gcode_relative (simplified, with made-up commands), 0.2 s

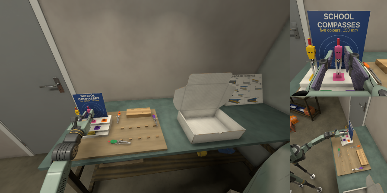R 832 13 157, 90 -43 0, -43 -90 0, 30. Base. Camera 233 -47 568, 73 -45 -51, -52 -85 0

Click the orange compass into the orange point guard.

G91 G1 X-10.7 Y5.4 Z1.1
